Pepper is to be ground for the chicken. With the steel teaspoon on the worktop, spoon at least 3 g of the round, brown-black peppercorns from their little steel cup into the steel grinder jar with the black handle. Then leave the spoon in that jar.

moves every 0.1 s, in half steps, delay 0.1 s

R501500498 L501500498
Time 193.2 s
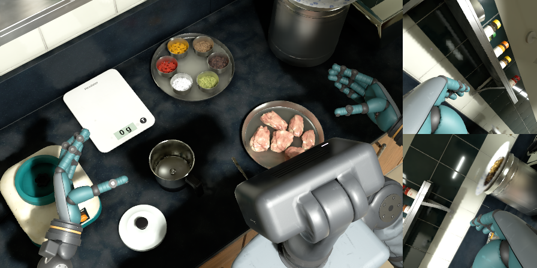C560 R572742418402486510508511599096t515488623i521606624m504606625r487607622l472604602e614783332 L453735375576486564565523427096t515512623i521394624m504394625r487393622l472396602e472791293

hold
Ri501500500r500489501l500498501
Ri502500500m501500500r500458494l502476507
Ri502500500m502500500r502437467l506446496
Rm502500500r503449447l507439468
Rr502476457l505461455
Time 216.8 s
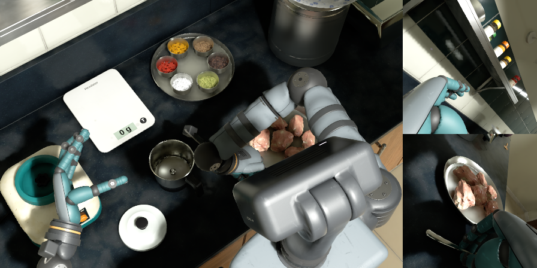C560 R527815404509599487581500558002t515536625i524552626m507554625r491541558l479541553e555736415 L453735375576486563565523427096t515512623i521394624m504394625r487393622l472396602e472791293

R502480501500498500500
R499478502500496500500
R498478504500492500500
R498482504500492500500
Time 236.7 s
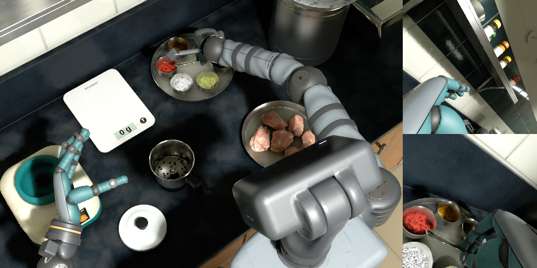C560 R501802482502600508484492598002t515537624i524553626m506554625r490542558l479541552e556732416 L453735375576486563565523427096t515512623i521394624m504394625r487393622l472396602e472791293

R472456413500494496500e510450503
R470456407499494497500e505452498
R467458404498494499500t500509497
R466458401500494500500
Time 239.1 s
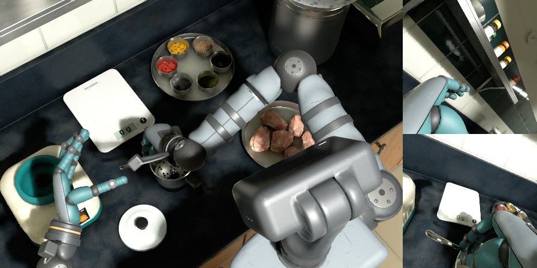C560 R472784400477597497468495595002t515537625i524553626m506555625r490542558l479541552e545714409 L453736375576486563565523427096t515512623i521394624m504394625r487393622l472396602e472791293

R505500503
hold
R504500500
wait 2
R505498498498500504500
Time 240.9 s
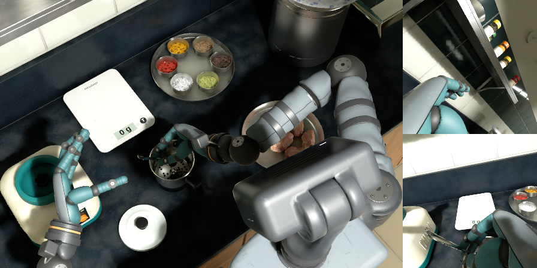C560 R479781399425561473468503595002t515537625i524553626m506555625r490542558l479541552e578735418 L453735375576486563565523427096t515512623i521394624m504394625r487393622l472396602e472791293

R520504506485500533500e567570484
R520504506484500535500e562566476
R520504506487500534500e559564470
R517506502489500530500e548560469
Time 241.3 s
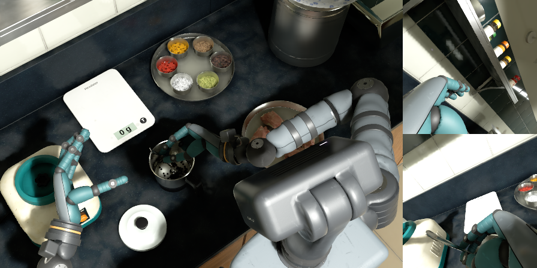C560 R482781400414540468467505594002t515537625i524553626m506555625r490542558l479541552e592749414 L453735375576486563565523427096t515512623i521394624m504394625r487393622l472396602e472791293

R514508503490500524500e536552469
R510504503491500518500e525538475
R507498504494500511500e516522483
R502488505e506508494
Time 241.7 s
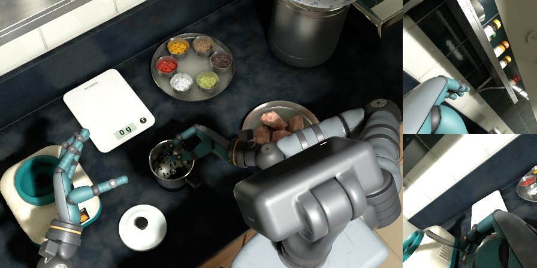C560 R484781401410526465466507594002t515537625i524553626m506555625r490542558l479541552e599757408 L453735375576486563565523427096t515512623i521394624m504394625r487393622l472396602e472791293

R498478512502502501500e502498501
R499470527502506496500e503492504
R505468541502512496500e506494501
R515472558502520496500e512502495
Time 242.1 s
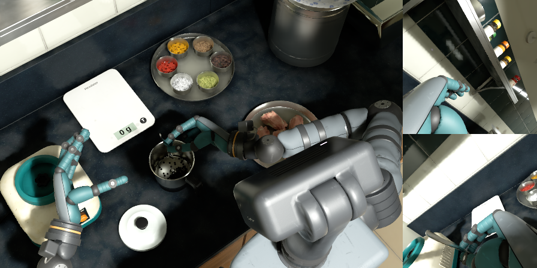C560 R484775409408527472472506596002t515537625i524553626m506555625r490542558l479541552e600756408 L453736375576486563565523427096t515512623i521394624m504394625r487393622l472396602e472791293

R523480573501526498500e514512487
R528490580500532500500e512524481
R532498585500536500500e508530481
R533506588500536500500e501526485
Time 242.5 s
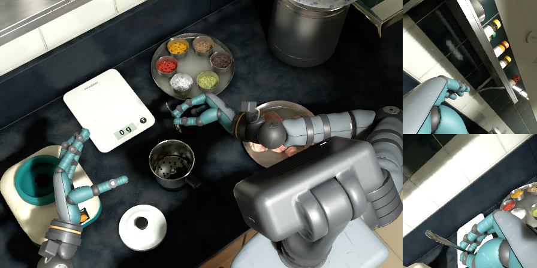C560 R489773426404528491493507600002t515537625i524553626m506555625r490542558l479541552e603760405 L453736375576486563565523427096t515512623i521394624m504394625r487393622l472396602e472791293

R530512588500536500500e493532483
R531516587501538498500e485532485
R531520587501538498500e481536485
R531518587500536500500
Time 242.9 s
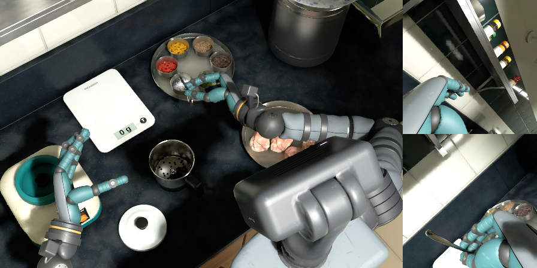C560 R496777447406529518520506598002t515537625i524553626m506555625r490542558l479541552e601767401 L453735375576486563565523427096t515512623i521394624m504394625r487393622l472396602e472791293

R531518587500536500500
R531516587502538501500e460532490
R529518586500538500500e453532491
R530522584500536500500
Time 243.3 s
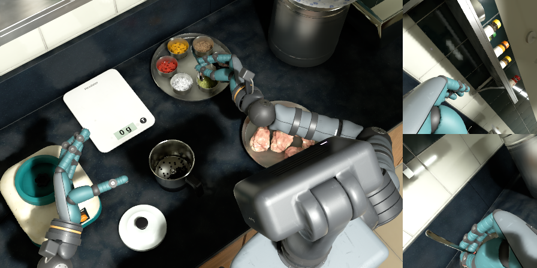C560 R503781467414529543546507588002t515537625i524553626m506555625r490542558l479541552e594773400 L453735375576486564565523427096t515512623i521394624m504394625r487393622l472396602e472791293

R529520583501534498500
R527524578501534498500e437520496
R524528569500530500500
R519530558500526500500
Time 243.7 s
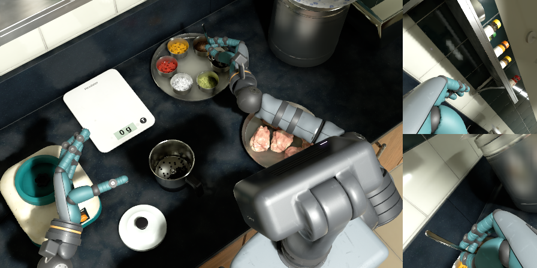C560 R509787485427529562566506575002t515537625i524553626m506555625r490542558l479541552e582777399 L453735375576486564565523427096t515512623i521394624m504394625r487393622l472396602e472791293

R518524548500522500500e443506497
R511518531500514500500e454506494
R507512517500508500500
R505504507
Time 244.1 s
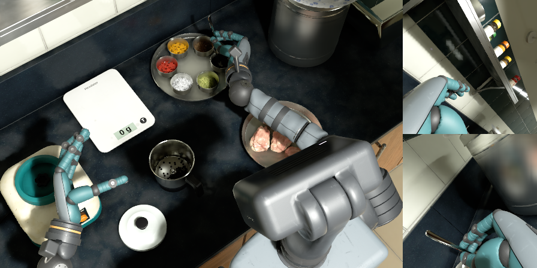C560 R512792494435530570574506566002t515537625i524553626m506555625r490542558l479541552e573777399 L453735375576486564565523427096t515512623i521394624m504394625r487393622l472396602e472791293

R504500500500502500500
hold
hold
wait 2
R499496497
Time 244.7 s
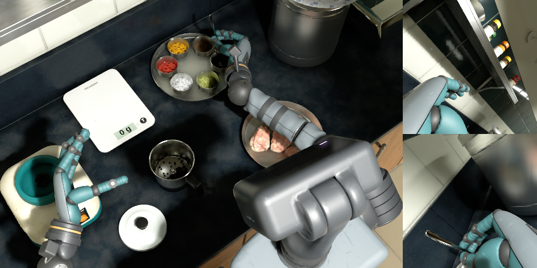C560 R512792494436530571575506566002t515537625i524553626m506555625r490542558l479541552e573777399 L453735375576486563565523427096t515512623i521394624m504394625r487393622l472396602e472791293

hold
hold
hold
R501504498
R501512498
